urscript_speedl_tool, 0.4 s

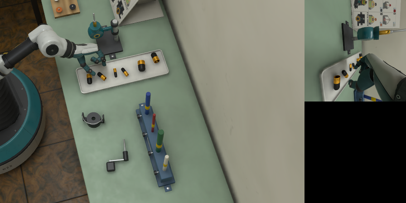R -137 1651 903, 47 77 -44, 68 0 73, 24, tips 15 20 124, 15 74 125, 6 43 75, -10 40 66, -22 39 60. Base. Camera 1708, 3 91 42, 100 -4 0

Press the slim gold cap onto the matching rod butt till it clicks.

speedl(in_tool([0.029, -0.001, 0.068, 0.00, 0.00, 0.00]), a=5)
rq_move(219)
set_thumb([0.000, 0.014, 0.000])
set_index([0.001, -0.012, 0.000])
set_middle([0.000, 0.000, 0.000])
set_ring([0.000, 0.000, 0.000])
set_little([0.000, 0.000, 0.000])
set_base([0.000, 0.000, 0.000])
